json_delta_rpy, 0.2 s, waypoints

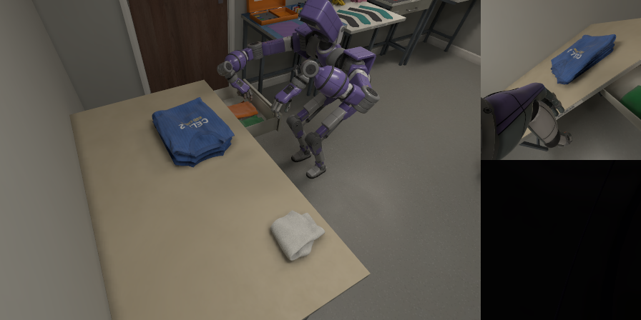R 528 -183 724, -23 -14 -96, -46 89 -2, 51, tips 15 1 125, 15 91 126, 6 44 74, -10 40 65. L 604 267 933, 0 0 -100, -100 0 0, 42, tips 15 -18 124, 21 -75 126, 4 -76 125, -13 -76 122. Base. Camera 1276 1069 1697, -34 -59 -73, -87 48 2

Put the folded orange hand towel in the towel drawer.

{"right": {"position": {"x": -1.2, "y": -0.1, "z": -2.9}, "rotation": {"roll": -1.4, "pitch": 1.6, "yaw": 1.9}, "grip": 0.46, "thumb": {"thumb_x": 0.0, "thumb_y": 6.3, "thumb_z": -0.4}, "index": {"index_x": 0.0, "index_y": -4.8, "index_z": -0.4}, "middle": {"middle_x": 0.0, "middle_y": 0.3, "middle_z": 0.6}, "ring": {"ring_x": 0.0, "ring_y": -0.4, "ring_z": 0.7}}, "left": {"position": {"x": 0.3, "y": -0.4, "z": 0.0}, "rotation": {"roll": 0.2, "pitch": 0.4, "yaw": 0.0}, "grip": 0.43, "thumb": {"thumb_x": 0.1, "thumb_y": 0.1, "thumb_z": 0.0}, "index": {"index_x": 0.0, "index_y": -0.1, "index_z": 0.0}, "middle": {"middle_x": 0.0, "middle_y": -0.1, "middle_z": 0.0}, "ring": {"ring_x": 0.0, "ring_y": -0.5, "ring_z": 0.0}}, "base": {"forward": 0.0, "left": -0.1, "turn_left": 0.0}}
